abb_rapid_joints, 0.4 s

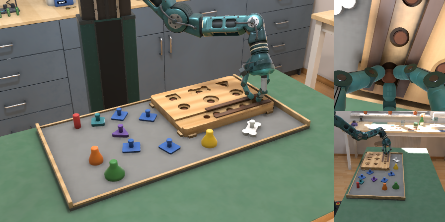R joints -52 41 56 -35 -76 -118, 468 398 61, 1 1 -100, -99 13 0, 15, tips 0 -16 152, 13 8 152, -14 8 152. Torso joints 716. Base. Camera 1495 -284 699, -82 28 -50, 33 94 -2
MoveAbsJ [-52.1,41.0,55.6,-34.8,-75.9,-118.2], vmax, fine, tool0;
g_MoveTo 15.4;
Set_thumb [0.0,-16.2,151.8];
Set_index [13.4,7.7,152.2];
Set_middle [-14.2,8.2,151.8];
Set_torso [716.3];
Set_base [0.0,0.0,0.0];

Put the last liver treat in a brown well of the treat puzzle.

MoveAbsJ [-52.0,41.0,55.5,-34.8,-75.8,-118.2], vmax, fine, tool0;
g_MoveTo 21.3;
Set_thumb [0.0,-18.6,152.0];
Set_index [16.5,9.4,152.8];
Set_middle [-17.3,9.9,152.4];
Set_base [0.1,0.0,0.0];
